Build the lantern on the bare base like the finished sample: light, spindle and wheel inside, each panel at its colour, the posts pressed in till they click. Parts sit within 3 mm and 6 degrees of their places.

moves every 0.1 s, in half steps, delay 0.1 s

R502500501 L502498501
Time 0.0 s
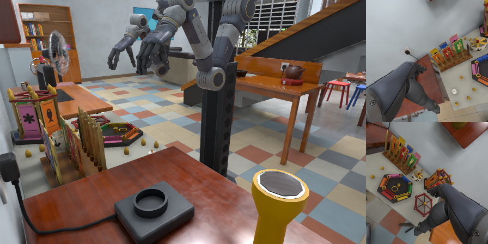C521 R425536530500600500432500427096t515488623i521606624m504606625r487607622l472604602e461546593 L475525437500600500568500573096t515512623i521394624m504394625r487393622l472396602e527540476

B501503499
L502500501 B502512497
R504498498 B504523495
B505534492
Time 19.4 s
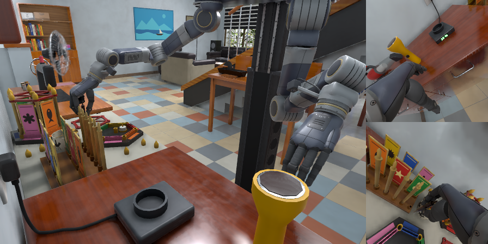C521 R405570458496600497424495436004t515536624i524555626m506555625r490540559l479540553e467523545 L566570359500600500577500564096t515512623i521394624m504394625r487393622l472396602e591559438

R555500586500500500500e563520574
R555510581i499496498m500497499r499501499l500501499e569520567
R548514567e561516552
R538514551e550512537
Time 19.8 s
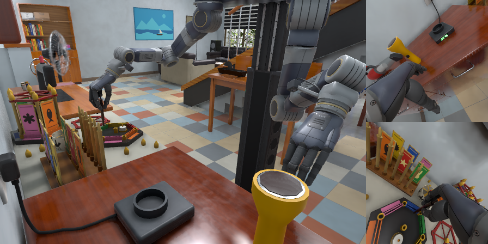C521 R416571476495600496424494436004t515536624i524555626m506555625r490542557l478541552e482528560 L567570360500600500577500564096t515512623i521394624m504394625r487393622l472396602e591559438

R525510532e533508523
R515504516e517504511
R508500506500502500500e506500505
Re502498501
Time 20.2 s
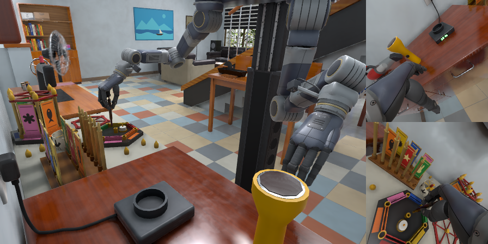C521 R420572480495600496423494436004t515536624i524555625m506555625r490542557l478541552e487529563 L566570359500600500577500564096t515512623i521394624m504394625r487393622l472396602e591559438

hold
hold
hold
R510502501501500498500
R516504500
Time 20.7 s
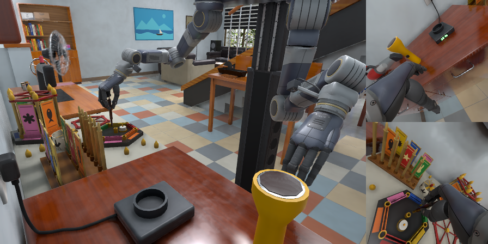C521 R420573480496600497423495436004t515536624i524555625m506555625r490542557l478541552e487529563 L566570359500600500577500564096t515512623i521394624m504394625r487393622l472396602e591559438

R517506499503500500500
R516508500
R510508501
R506504500
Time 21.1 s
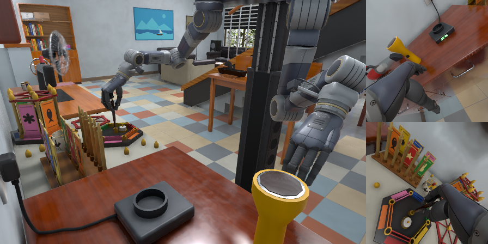C521 R423575480496600498423496436004t515536624i524555625m506555625r490542557l478541552e489530563 L566570359500600500577500564096t515512623i521394624m504394625r487393622l472396602e591559438

R503504500
R503506500
R502510501
R502512501
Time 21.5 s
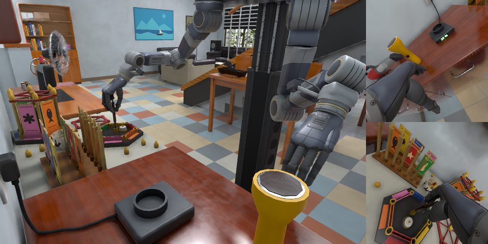C521 R423576480496600498423496436004t515536624i524555625m506555625r490542557l478541552e490531563 L566570359500600500577500564096t515512623i521394624m504394625r487393622l472396602e591559438

R503512500
R503512500
R502514501
R502512501
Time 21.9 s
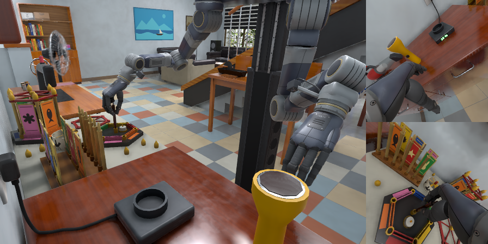C521 R423580480496600498423496436004t515536624i524555625m506555625r490542557l478541552e491532562 L566570359500600500577500564096t515512623i521394624m504394625r487393622l472396602e591559438

R502506501
hold
R503500500
hold
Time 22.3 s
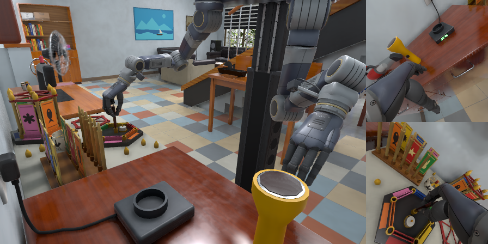C521 R423581480496600498423496436004t515536624i524555625m506555625r490542557l478541552e491533562 L566570359500600500577500564096t515512623i521394624m504394625r487393622l472396602e591559438

hold
hold
R502500501t501504499i499498499m500498499
Rt501500500i500499500m500499500
R502500501t500498500i500501500m500502500
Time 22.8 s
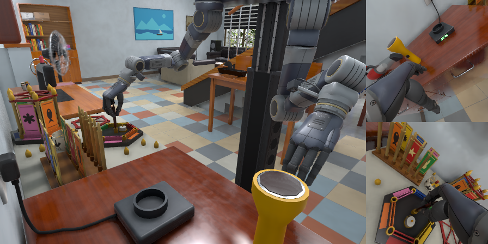C521 R423581480496600498423496436005t515536624i524556625m506555625r490542557l478541552e491533562 L566570359500600500577500564096t515512623i521394624m504394625r487393622l472396602e591559438

Rt500497500i500503500m500503500
Rt499496500i500504500m500505500
Rt500495500i500507500m500507500r500500502l500500502
Rt500497500i500505500l501498503
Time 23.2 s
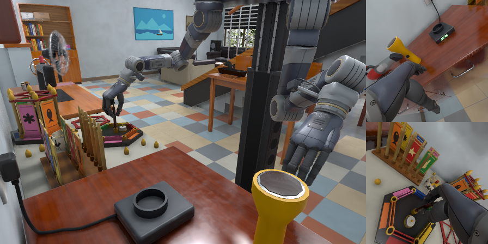C521 R423581480496600498423496436012t515532625i524559626m506559625r490542557l478541552e491533562 L566570359500600500577500564096t515512623i521394624m504394625r487393622l472396602e591559438

Rt500499500r500499506l500499503
Rl501497504
Rr500500504
Rr500500502l501499503
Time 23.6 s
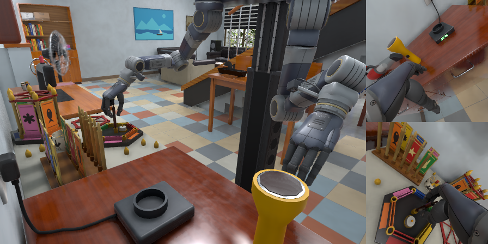C521 R423581480496600498423496436018t515530625i524563626m506564625r490541563l478539556e491533562 L566570359500600500577500564096t515512623i521394624m504394625r487393622l472396602e591559438

Rr500500502
hold
Rr500500502l500500501
hold
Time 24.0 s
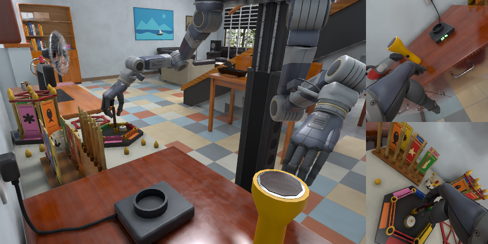C521 R423581480496600498423496436018t515530625i524563626m506564625r490541565l479539558e491533562 L566570359500600500577500564096t515512623i521394624m504394625r487393622l472396602e591559438

R503498500
R503488500
R503472500
R502450501
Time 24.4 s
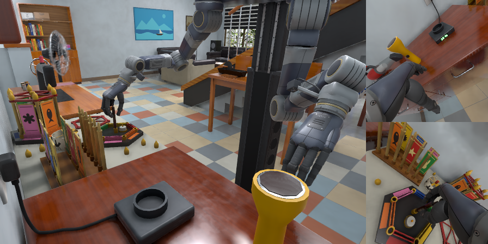C521 R423579480496600498423496436018t515530625i524563626m506564625r490541566l479538559e491532562 L566570359500600500577500564096t515512623i521394624m504394625r487393622l472396602e591559438

R502434501
R501434498e474470509
R497444497t500496500i500504500m500504500
R482456493t500495500i500505500m500505500
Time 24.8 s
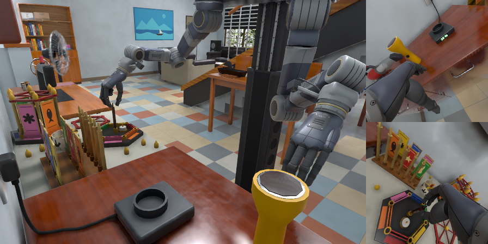C521 R423566480496600498423496436018t515530625i524563626m506564625r490541566l479538559e486527564 L566570359500600500577500564096t515512623i521394624m504394625r487393622l472396602e591559438

R466466484501502498500
R443480475501506498500
R426498466501508498500
R420518461501510498500e442484445
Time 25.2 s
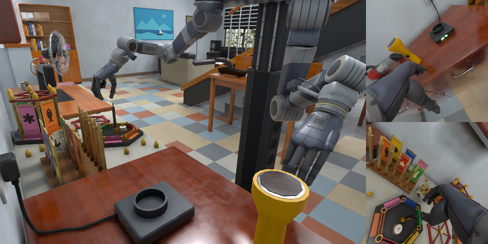C521 R413560476497600499421497438028t515525625i524568626m506568625r490541566l479538559e474522557 L566570359500600500577500564096t515512623i521394624m504394625r487393622l472396602e591559438

R421534460501512498500e447486439
R424546459500512500500e456496431
R427554459500510500500e464500428
R430556462500510500500e467498425
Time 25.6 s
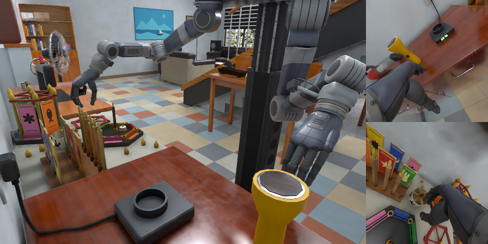C521 R397567468499600500417499444028t515525625i524568626m506569625r490541566l479538559e466520546 L566570359500600500577500564096t515512623i521394624m504394625r487393622l472396602e591559438

R433554464502510501500e469494422
R444546471502506501500
R457536477
R470524485
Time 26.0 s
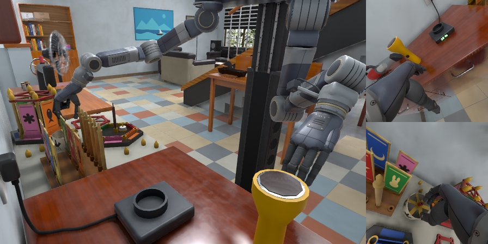C521 R382580459501600501414501450028t515525625i524568626m506569625r490541566l479538559e458519526 L566570359500600500577500564096t515512623i521394624m504394625r487393622l472396602e591559438

R484516494
R494506498
hold
hold
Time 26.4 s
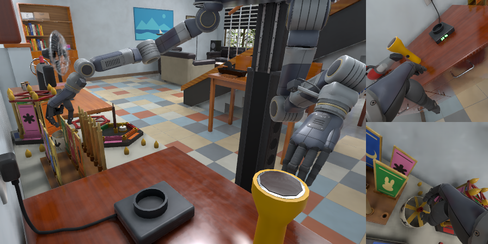C521 R378583457500600501414500450028t515525625i524568626m506569625r490541566l479538559e458519522 L566570359500600500577500564096t515512623i521394624m504394625r487393622l472396602e591559438

hold
hold
R503510503
R503520503t500505500i500495500m500495500
R502526501t500506500i500494500
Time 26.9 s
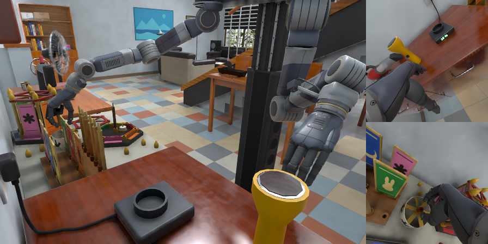C521 R378585457500600501414500450028t515525625i524568626m506568625r490541566l479538559e458520522 L566570359500600500577500564096t515512623i521394624m504394625r487393622l472396602e591559438

R502526501t500506500i500494500m500495500
R503520500t500505500i500494500m500494500
R503512500t500505500i500494500m500495500
Rt500505500i500494500m500494500
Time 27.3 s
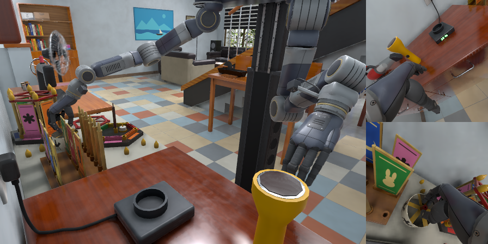C521 R378590457500600501414500450014t515532625i524560626m506561626r490541566l479538559e459521520 L566570359500600500577500564096t515512623i521394624m504394625r487393622l472396602e591559438

Rt500505500i499494500m500494500
Rt500503499i499498499m500498499
Rt501507497i499497498m500498498r500500498l500501499
Rt501508497r500500497l501501498
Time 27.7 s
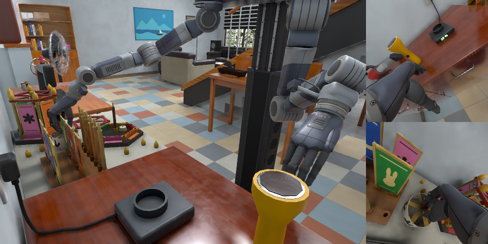C521 R378590457500600501414500450010t515533625i524557626m506558626r490541566l479538559e459521520 L566570359500600500577500564096t515512623i521394624m504394625r487393622l472396602e591559438

Rl501501497
Rt500506499r500500497
R504486501
R507470504m500497499r500500497l500500498
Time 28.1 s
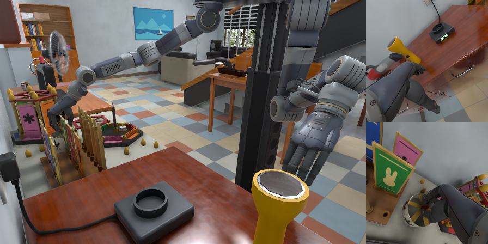C521 R378590457500600501414500450009t515534624i524557625m506559625r490541563l479540556e459521520 L566570359500600500577500564096t515512623i521394624m504394625r487393622l472396602e591559438

R519446508e498486540
R532426514e500484555
R541414519t501506498r500501498l500501499e504484561
R550410521e505484559
